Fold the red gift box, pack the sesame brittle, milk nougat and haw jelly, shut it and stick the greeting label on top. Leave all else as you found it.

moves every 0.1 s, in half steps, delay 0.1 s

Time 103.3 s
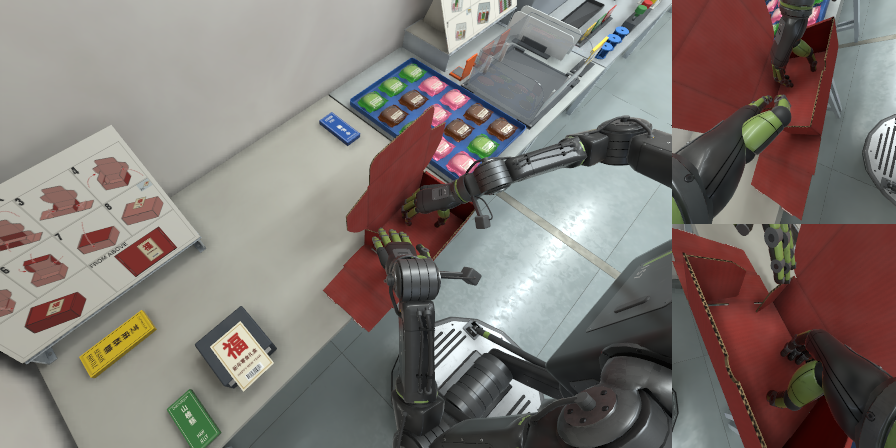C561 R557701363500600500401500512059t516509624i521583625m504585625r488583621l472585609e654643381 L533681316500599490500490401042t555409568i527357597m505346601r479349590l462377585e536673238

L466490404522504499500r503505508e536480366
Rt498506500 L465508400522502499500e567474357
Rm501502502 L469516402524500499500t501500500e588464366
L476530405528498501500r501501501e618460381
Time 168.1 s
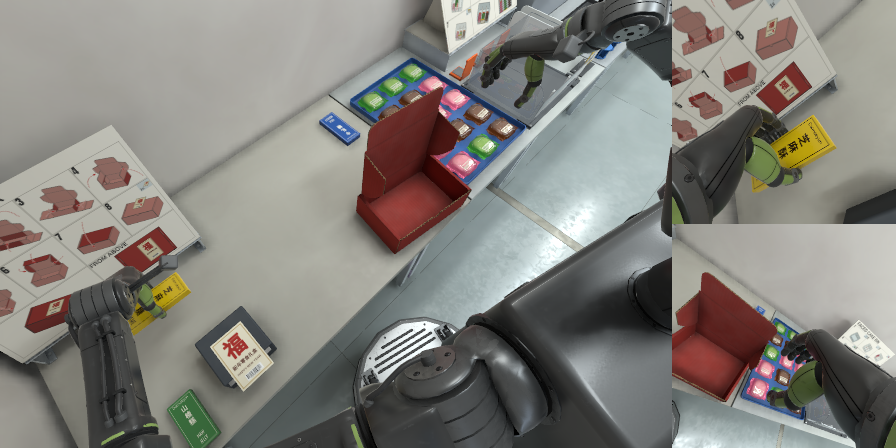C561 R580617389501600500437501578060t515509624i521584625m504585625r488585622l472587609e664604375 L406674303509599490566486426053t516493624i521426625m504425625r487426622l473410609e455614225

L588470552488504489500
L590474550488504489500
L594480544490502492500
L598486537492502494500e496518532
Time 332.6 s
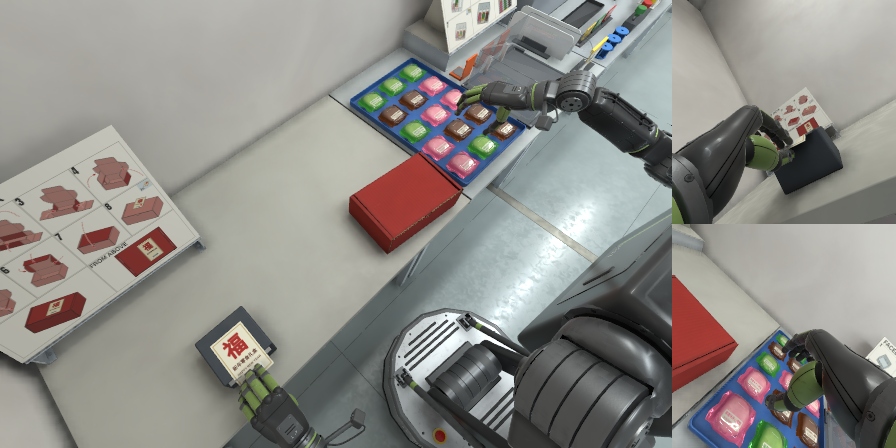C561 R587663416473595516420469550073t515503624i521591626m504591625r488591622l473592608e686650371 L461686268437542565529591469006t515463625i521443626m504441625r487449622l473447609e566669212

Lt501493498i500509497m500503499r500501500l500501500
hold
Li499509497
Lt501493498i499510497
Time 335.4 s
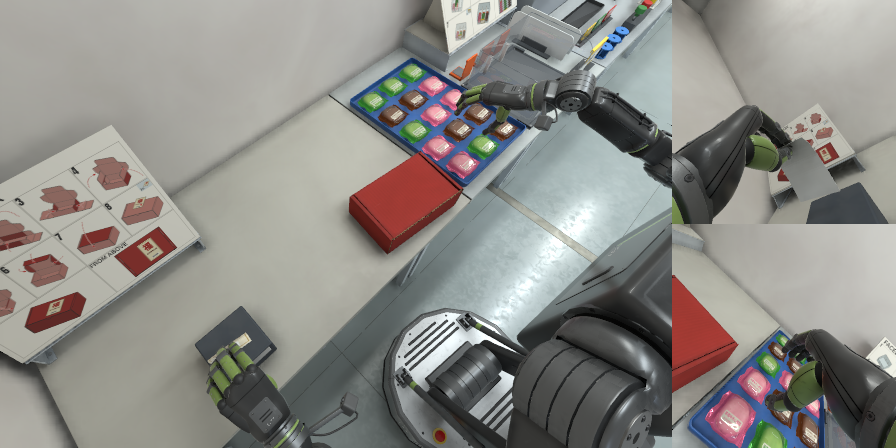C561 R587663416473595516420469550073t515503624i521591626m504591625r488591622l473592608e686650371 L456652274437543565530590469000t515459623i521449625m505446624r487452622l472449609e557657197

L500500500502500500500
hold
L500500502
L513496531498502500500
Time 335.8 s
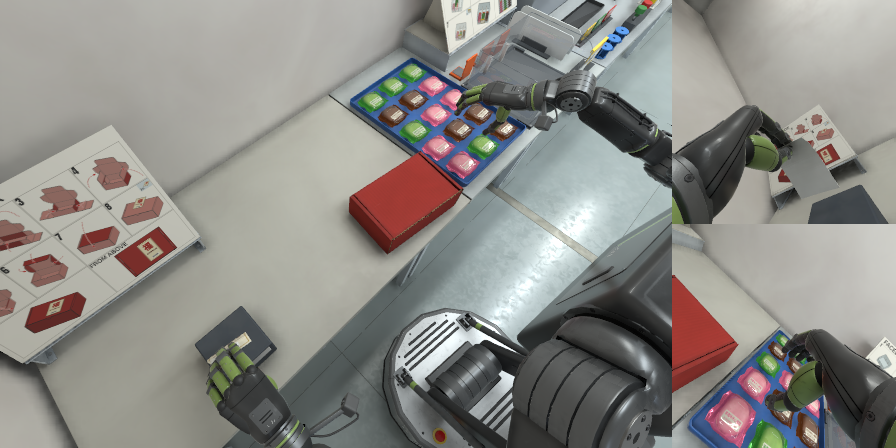C561 R587663416473595516420469550073t515503624i521591626m504591625r488591622l473592608e686650371 L456652273437542565529591470000t515459623i521449625m505446624r487452622l472449609e557657198

L531492570
L542490594498502498500
L543490600498502496500
L541488598496502498500
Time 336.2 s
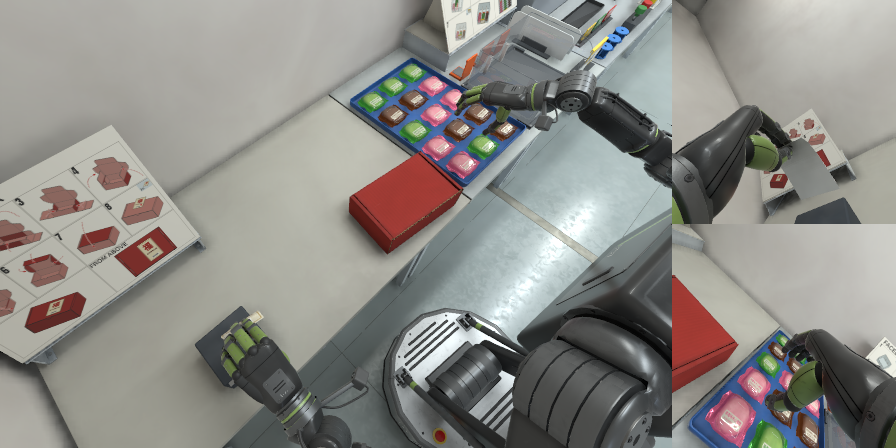C561 R587663416473595516420469550073t515503624i521591626m504591625r488591622l473592608e686650371 L461651286438543566530590469000t515459623i521449625m505446624r487452622l472449609e556659200

L544488596496504498500
L544490596
L542490596498502498500e458524542
L543490598498504498500
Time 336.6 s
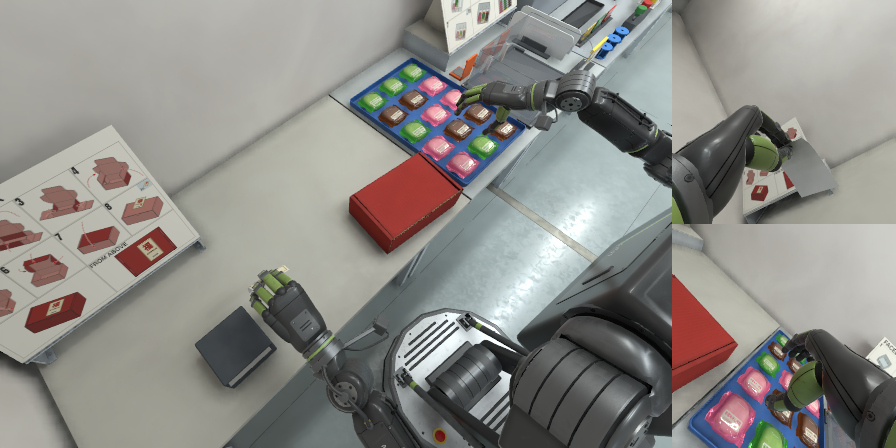C561 R587663416473595516420469550073t515503624i521591626m504591625r488591622l473592608e686650371 L471649307440546566531589466000t515459623i521449625m505446624r487452622l472449609e549664207

L544490596498504498500
L548490594498504498500
L552492591498504498500
L558494587498504498500
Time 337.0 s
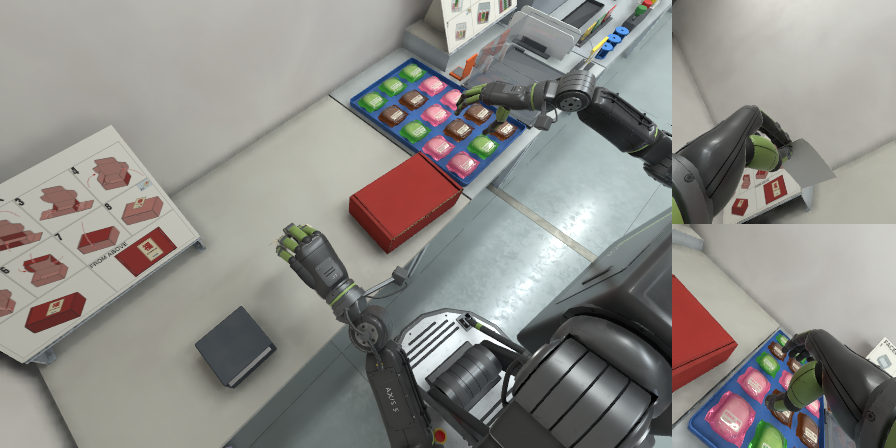C561 R587663416473595516420469550073t515503624i521591626m504591625r488591622l473592608e686650371 L481648329442548566531588464000t515459623i521449625m505446624r487452622l472449609e541670220

L564496581
L573500574e531528574
L579502566500504500500e541524566
L583504560e540516554
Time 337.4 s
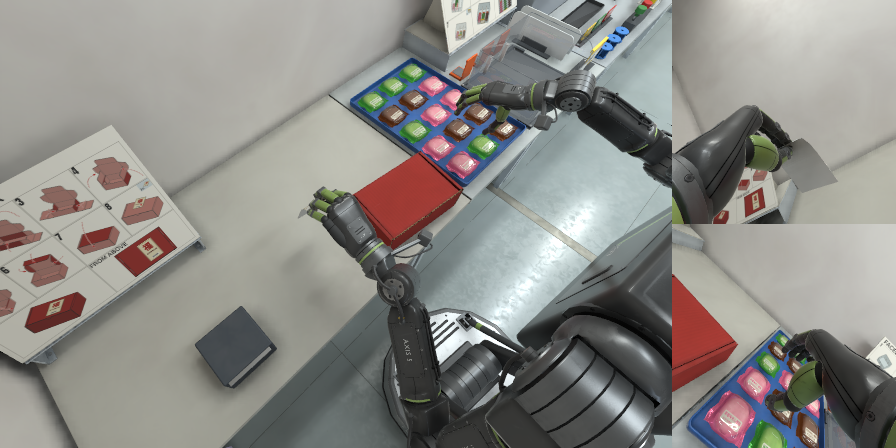C561 R587663416473595516420469550073t515503624i521591626m504591625r488591622l473592608e686650371 L495647347443549566532587463000t515459623i521449625m505446624r487452622l472449609e544677238

L588508554502504500500e522508543
L590508552502504500500t502489496m500504498e506504536
L592510550502504500500e494502540
L590508548502504500500e486500545
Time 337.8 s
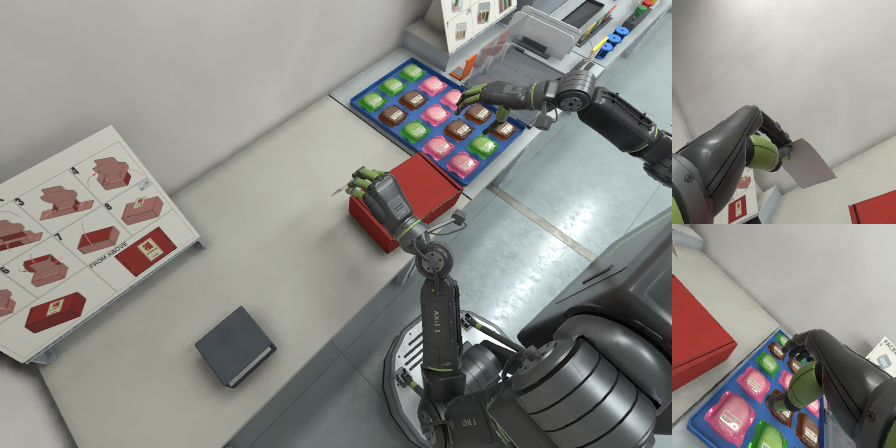C561 R587663416473595516420469550073t515503624i521591626m504591625r488591622l473592608e686650371 L515649360445548568530587462000t515459623i521449625m505446624r487452622l472449609e550680248

L592510548e481498553
L592508550502504500500e483494561
L590508548e505494560
L563506533e518498543
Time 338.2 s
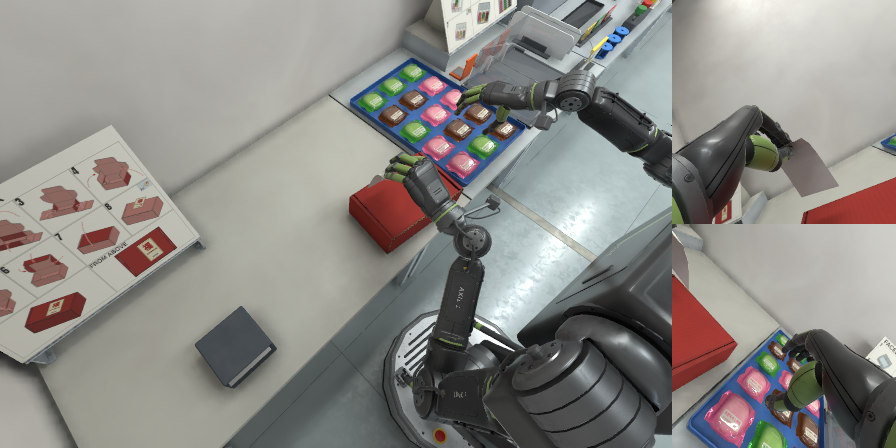C561 R587663416473595516420469551073t515503624i521591626m504591625r488591622l473592608e686650371 L535651371446547569529588463000t515459623i521449625m504446624r487452622l472449609e548680260

L525500511500502500500
hold
L498498496
Rt500504500i500499500m500498500r500498500l500497501
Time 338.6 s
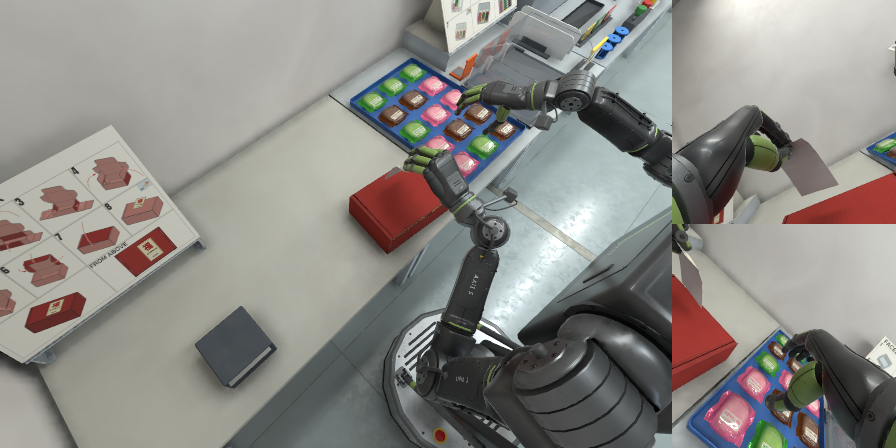C561 R587663416473595516420469550073t515503624i521591626m504591625r488591622l473592608e686650371 L544652376446547570528588463000t515459623i521449625m504446624r487452622l472450609e550679266

R490500490500492496500t500514500i500489500m500488500r500488500l500485501 L500512498
R479502479498484492500 L502526496
R471500473498480490500t500512500i500489500m500488500r500488500l500489500 L502536494
R469500471499478488500t500510500i500488500m500488500r500488500l500489500 L502536494
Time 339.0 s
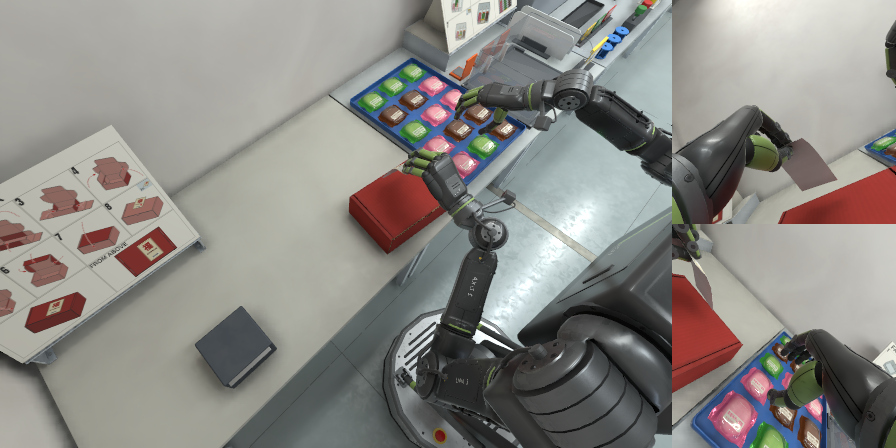C561 R585663414475596514416471546053t515514624i521582626m504581626r488581622l473579609e684650372 L544655375446547570529588463000t515459623i521449625m504446624r487452622l472450609e550679264

R469502471497476488500t500509500i500488500m500488500r500488500l500488500 L506532490
R469502471497478488500t500509500i500487500m500487500r500487500l500489500 L511532484
R471502471498478490500t500509500i500488500m500489500r500492500l500495500 L513530481
R471502471498478490500t500509500i500493500m500494500r500494500l500496500 L513528479
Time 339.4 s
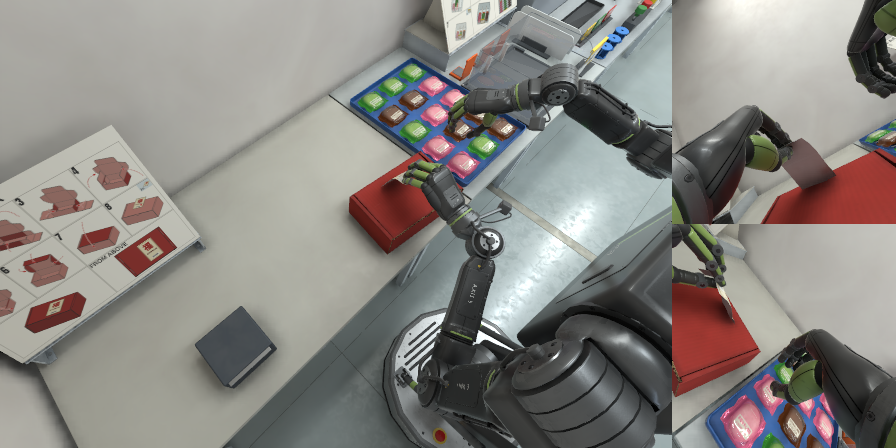C561 R578664408482598508407480531028t515525624i521568626m504567626r488567622l473566609e677649377 L545663374446547570529588463000t515459623i521449625m504446624r487452622l472450609e551680261

R469502471497478488500t500501499i500497499m500498499r500497500 L515526479
R469502471497478488500t501513496i500491497m500495498 L515526479
R469502471496478490500t500501500i500499500m500499500 L513528479
R469502471496478490500t501513496i500493498m500496499 L513530479
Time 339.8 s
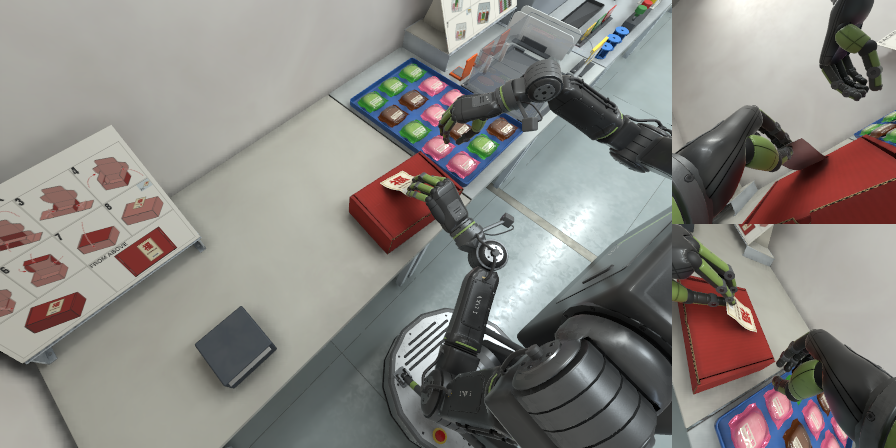C561 R572665402490599504402489515012t516533623i521559625m504560625r488561622l473562609e668648381 L548670369446547570528588463000t515459623i521449625m504446624r487452622l472450609e552680256

R469502471499478488500t502523490i499488495m501494497 L515528479
R469502469499478488500t499497501i500501500m500501500 L513528481
R466508464498486492500t500500501i500499500m500500501 L509520486
R458516460500494494500t499489505i500505502m500505503
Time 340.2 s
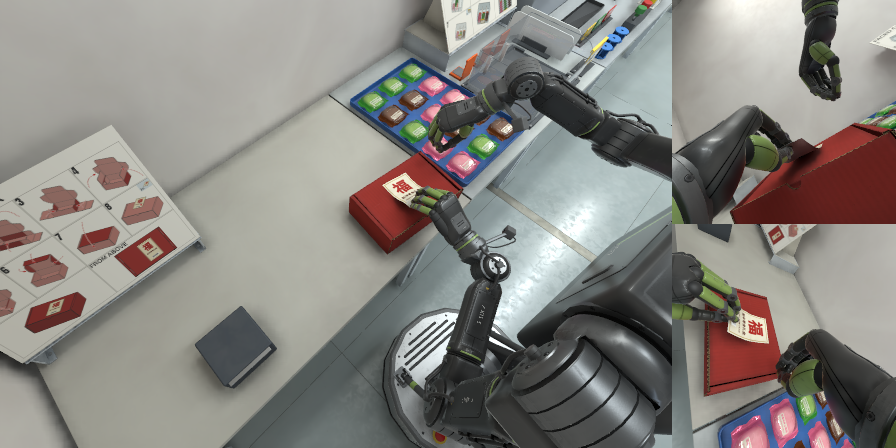C561 R566667396498600501400498498000t516545620i521554624m504555623r488561622l473562609e658647384 L551676365446547570528588463000t515459623i521449625m504446624r487452622l472450609e552680252

R452520456500498494500
R452520456500500496500t500494502 L500498498
R452520456500502496500t500498500m500501500
R452520456
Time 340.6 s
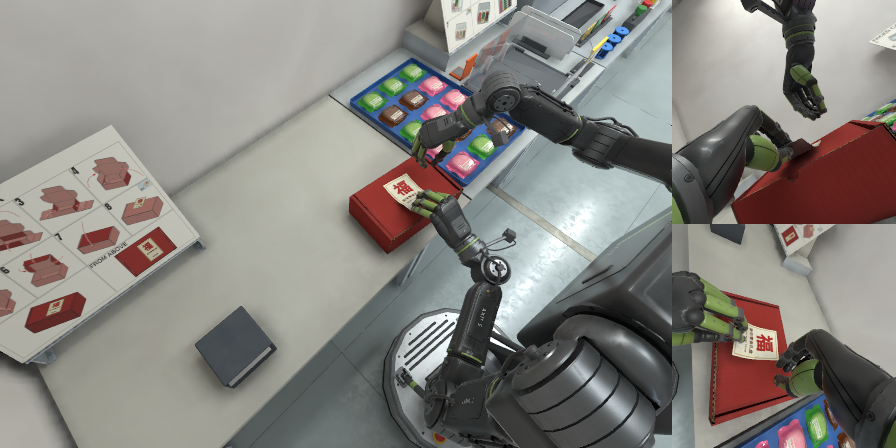C561 R556671387503600500400503496010t515535625i521559625m504559626r488561622l473562609e648650383 L552678365446547570528588463000t515459623i521449625m504446624r487452622l472450609e553680252

R454522458500500496500
R458522460500500496500
R469524471
R485526485502500500500
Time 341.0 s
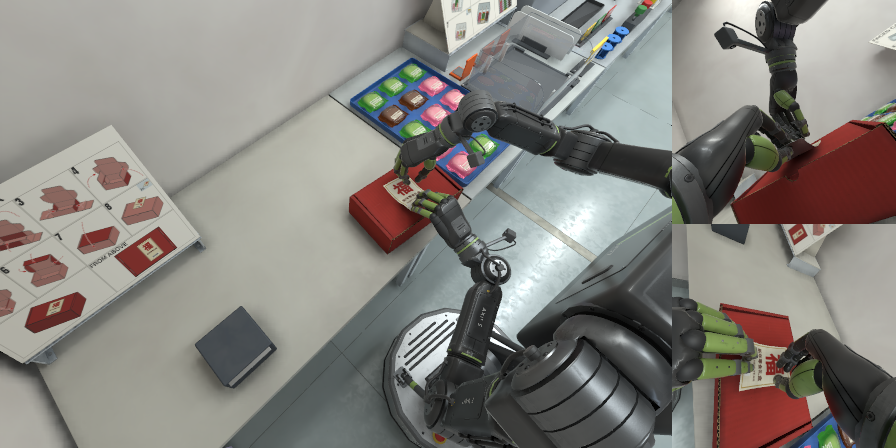C561 R546676379506600500400506496010t515534624i521559626m504560626r488561622l473562609e637652380 L552678365446547570528588463000t515459623i521449625m504446624r487452622l472450609e553680252

R496526494
R502522498500500500500
R502516498
hold
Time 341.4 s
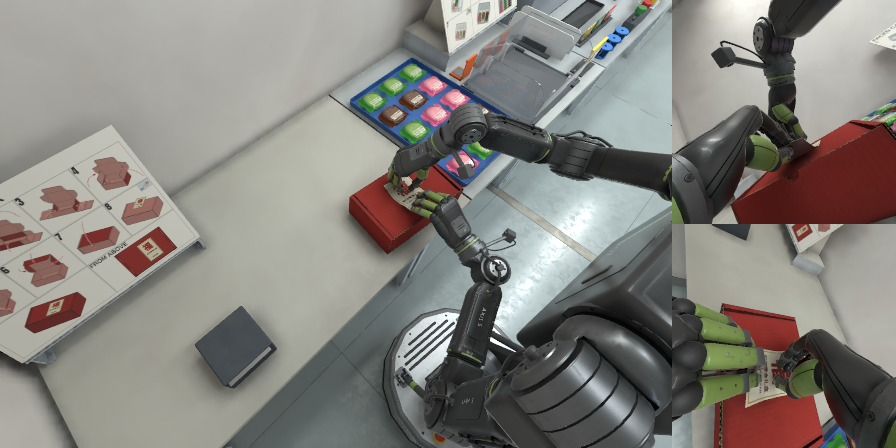C561 R543682377506600501400506496010t515534624i521559625m504560625r488561622l473562609e636654378 L552678365446547570529588463000t515459623i521449625m504447624r487452622l472450609e553680252

hold
Ri501502500 Lt501490497i500509496m500503499
Lt501496499i500504499m500501500
Rt501501500i501503501 Lt500501500i500499500m500499500
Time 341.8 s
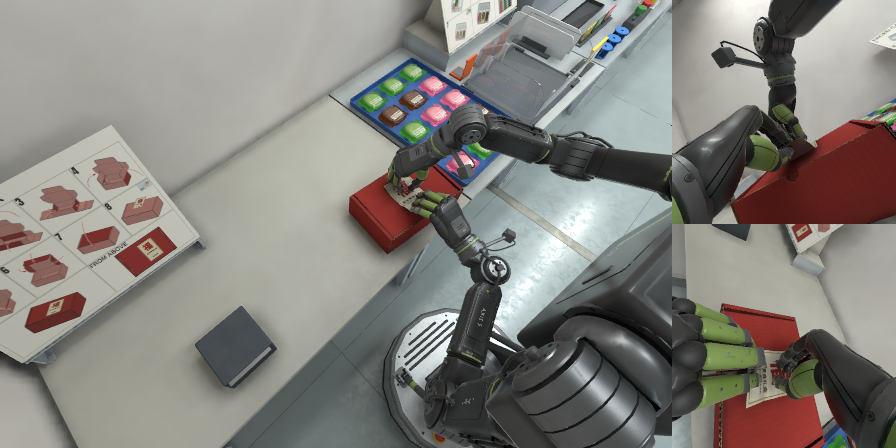C561 R543682377506600501400506496010t515534624i521558625m504559625r488561622l473562609e636654378 L552678365446547570529588463000t515459623i521449625m504447624r487452622l472450609e552680252

Rm499501501 Lt500502500i500497500m500497500r500497500l500497500
Rm499502501 Lt500504500i500495500m500495500r500495500l500495500
Ri500504501 Lt500510500i499487500m500491501r499481501l500487500
Lt500511500i500489500r500484501l500488500
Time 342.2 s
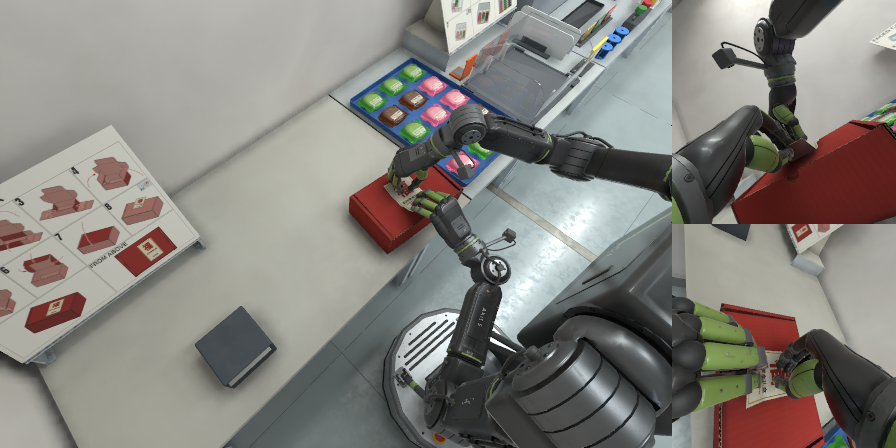C561 R543682377505600501400505496009t515534624i521558625m504558625r488561622l473562609e636654378 L552677365446547570528588463002t515462624i521446625m504444624r487449622l473447609e553680252

Lt501511500m500495501r501491499l500493500
Ri500505501m500503501 Lt501508500m500497501r501498499l500494500
Ri500505502
Rm500503502 Ll500497500
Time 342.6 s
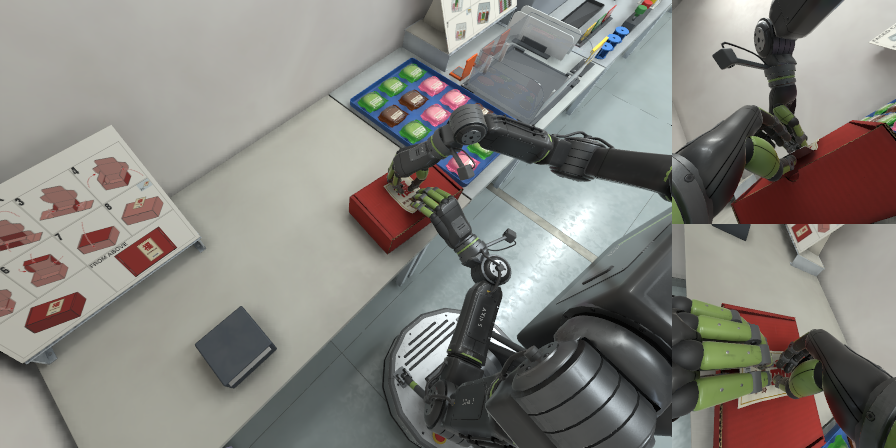C561 R543682377505600501400505496009t515534624i521558625m504559625r488561622l473562609e636654378 L552677365446547570528588463024t514475624i521435625m504436625r488435621l472436609e553680252

Ri500505502 Lt501500500
Lt501498501
Ri500506502 L506492490t501497501
L515484479t501497500
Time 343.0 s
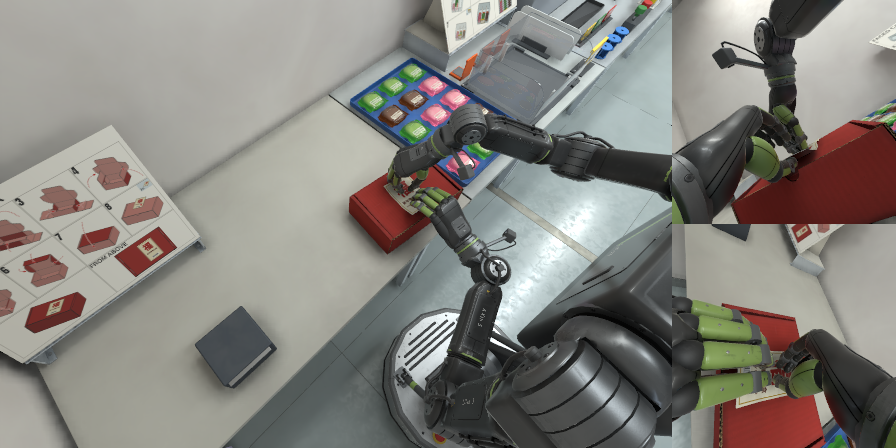C561 R543682377505600501400505496009t515535624i521558625m504559625r488561622l473562609e636654378 L552677365446547570528588463026t515477624i521435625m504435626r488435621l472433609e553680252

Ri500507502m500503502 L523480469t501496500
Rt499500500i500508502m500504502 L526476463t500495499
Ri500509502m500505502 L498472462492504496500t500494499e488496467
Ri500510502 L456470462480510489500t500493498e460490456
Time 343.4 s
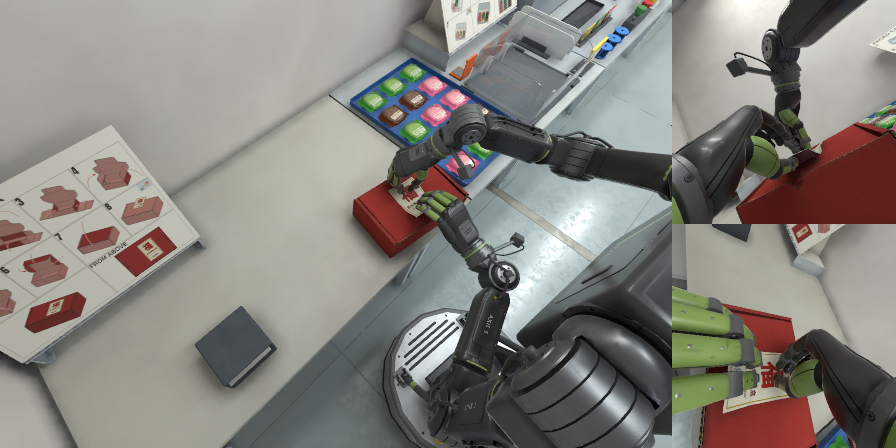C561 R543682376505600500400505496008t515535624i521556625m504558625r488561622l473562609e636654378 L555675360446547570528588463027t515477626i521435625m504435626r488435621l472433609e554680248

Ri500509502m500505502 L420470466473512487500t499492498e438484455
Ri500507502 L403472471471514485500t497492498e416476466
L395470475471516485500t495492498e391464477
Ri500499500m500499499 L397470477471516485500t494491498e377448484
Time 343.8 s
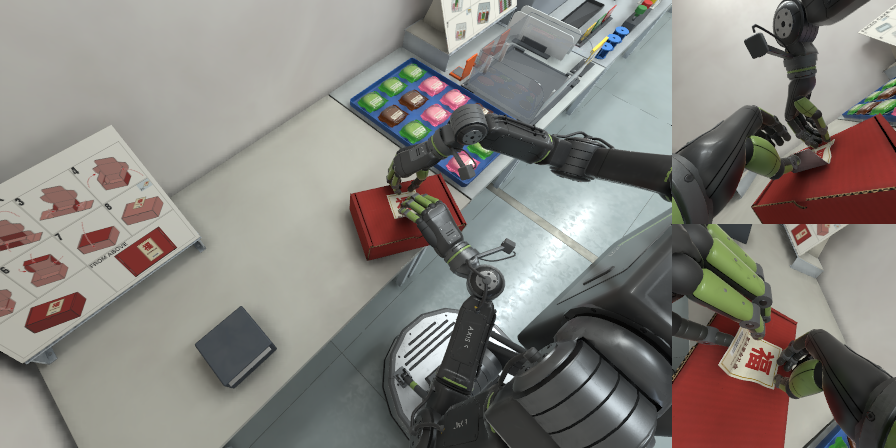C561 R543681376504600500400504496015t515534624i521566627m504563627r488561622l473562609e636654378 L541671353458564564533577445026t520477625i521435625m504435626r488435621l472433609e541677240

Ri499494499m500497499 L395470479471514487500t492490498e366430488
Ri499489498m500497499 L395470479471514487500t493491498
Ri499489498 L399478479469516485500t499499500
Ri499488498 L403478481469516485500t502502501
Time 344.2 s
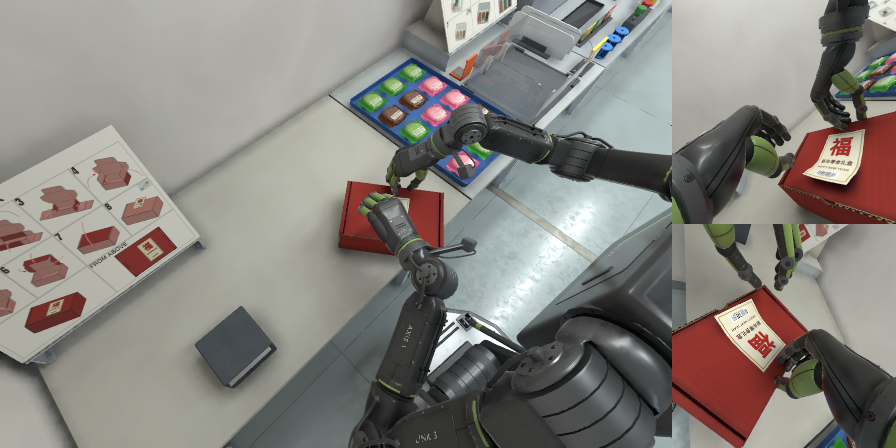C561 R542681376504600500400504496015t515534624i522569627m504560626r488560622l473562609e636654378 L519667348473581552533558426018t513468624i521435625m504435626r488435621l472433609e514663237

Ri499487498 L405480481469516485500t502503501
Ri499487497 L407480482469516483500
Ri499488497 L434482489479510487500
Ri499491497 L476488495
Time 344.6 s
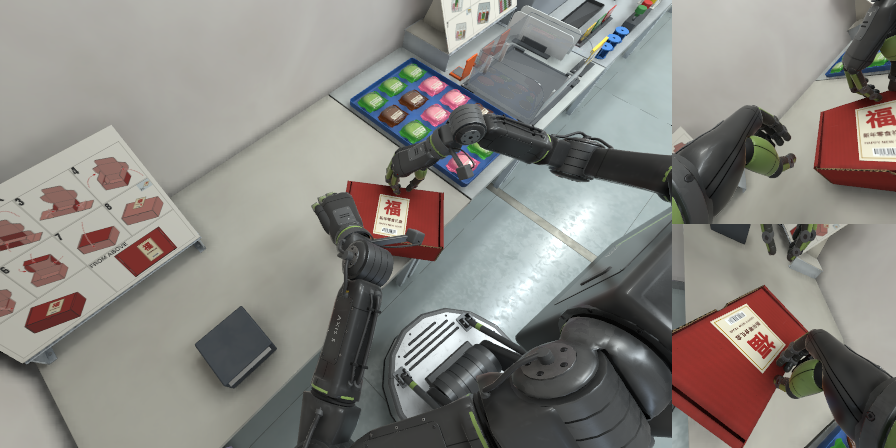C561 R542681376504600500400504496011t515534624i521561626m504560626r488560622l473562609e636654378 L497663344488594533529535411020t515471624i521435625m504435626r488435621l472433609e494639233

hold
Ri500503500
Rt500499500i501506501
Ri501506502
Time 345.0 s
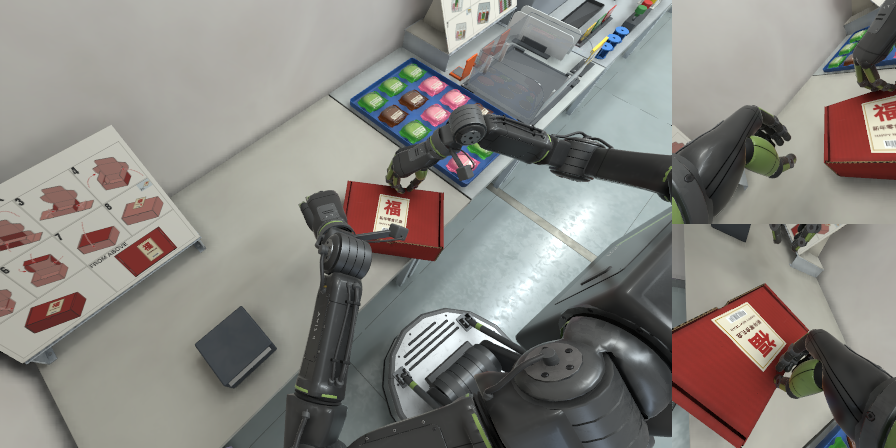C561 R543682376505600501400505496007t515535624i520553624m504560625r488560622l473562609e636654378 L494662343491595530528531409021t515471624i521435625m504435626r488435621l472433609e493635232

hold
Rt501499500 L506498502
Ri500503501
Rm499499501
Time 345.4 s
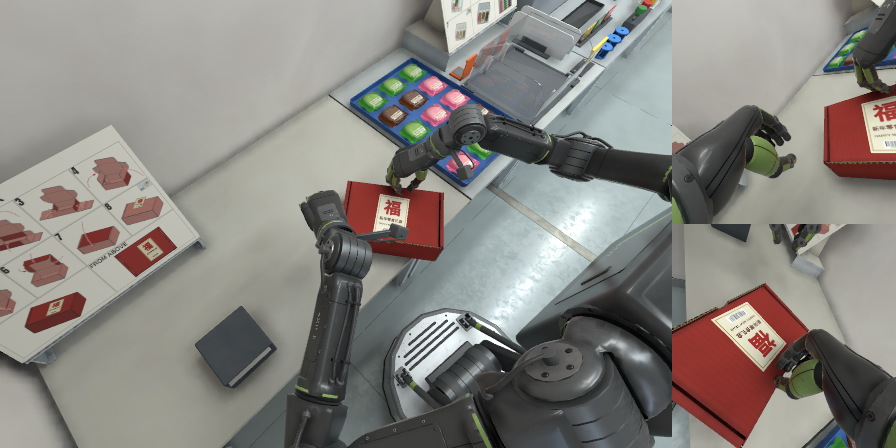C561 R543681376505600501400505496010t515534624i521557625m504560625r488560622l473562609e636654378 L494662343491595530528531409021t515471624i521435625m504435626r488435621l472433609e493636232

Ri500504501
hold
R508508502t499500500m500500502
R508496502500506498500i501505501
R508488500500512498500
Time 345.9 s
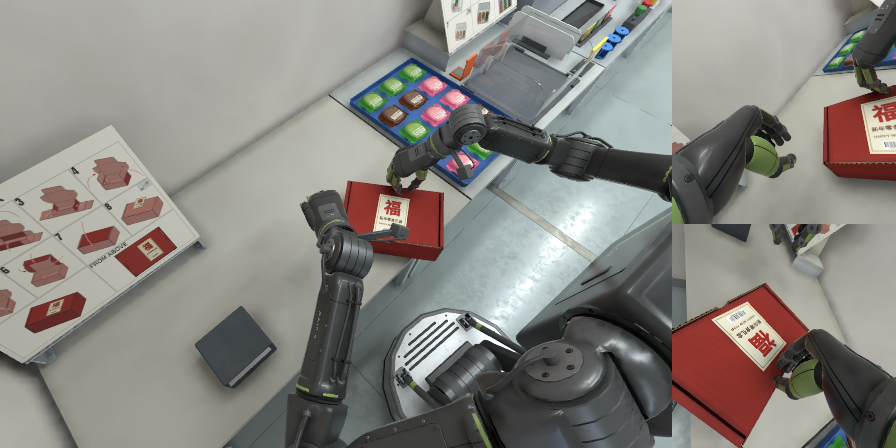C561 R543681376505600501400505496010t515534624i521559625m504559625r488560622l473562609e636654378 L494662343491595530528531409021t515471624i521435625m504435626r488435621l472433609e493636233

R506488498500522502500i500501500m500501500
R504492496500532504500i500498500
R504496496502534504500m500500499
R502496498502534504500
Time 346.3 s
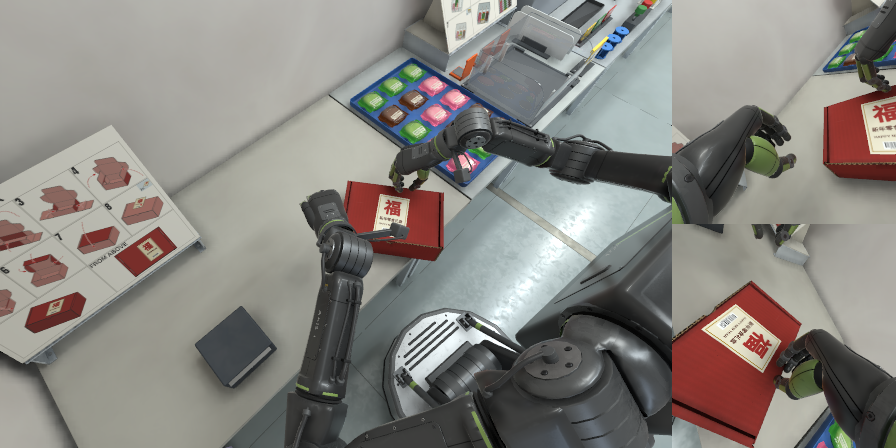C561 R543680376504600500401504515012t515534624i521561626m504560626r488560622l473562609e637656377 L494662343491595530528531409021t515471624i521435625m504435626r488435621l472433609e493636232

R502498498500536506500
R502500498500534506500
R502504498502528504500
R502508498502522502500
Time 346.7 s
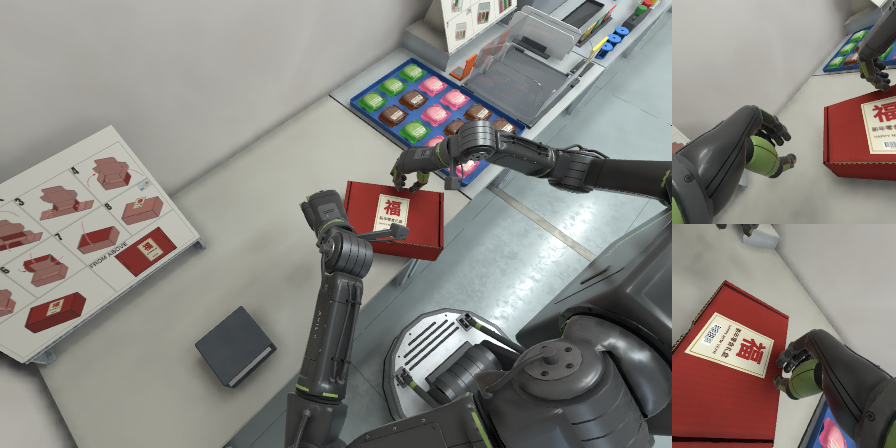C561 R543680376500600500408500540011t515534624i521560626m504559626r488560622l473562609e637659373 L494662343491595530528531409021t515471624i521435625m504435626r488435621l472433609e493636232

R502514498
R502516498
hold
Rt501501500m501501500
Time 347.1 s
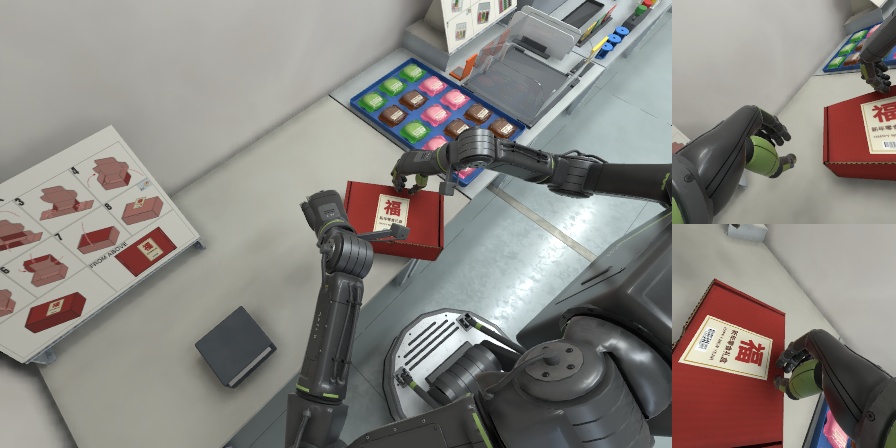C561 R543681376499600501412498547010t515534624i521560626m504559625r488560622l473562609e636661371 L495662343491595530528531409021t515471624i521435625m504435626r488435621l472433609e493636232

Rm501501500
Ri499500499
R502498500500500500500m500501500
Rt501501501i499500500
hold
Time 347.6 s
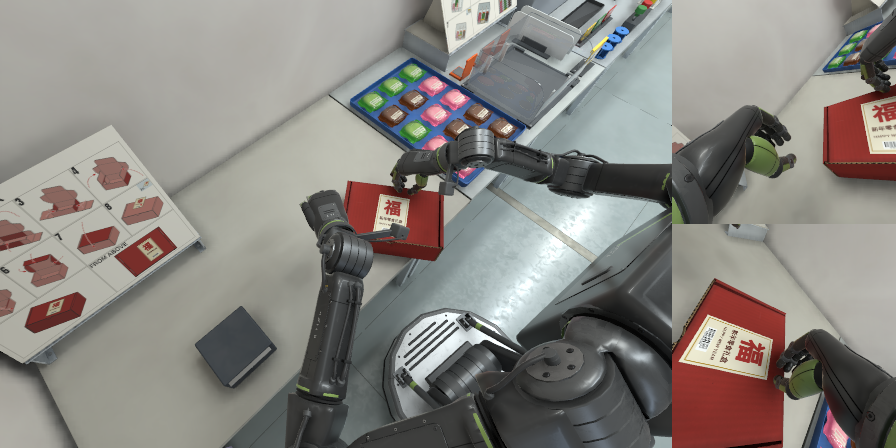C561 R543681376499600500412499547010t515534624i521559625m505560625r488560622l473562609e636661371 L494662343491595530528531409021t515471624i521435625m504435626r488435621l472433609e493636233

Ri501500500
Ri501500500
Rt500496499i500503500m500502500r500502500l500503500
R502500500t500482499i500515500m500514500r500510499l499513500
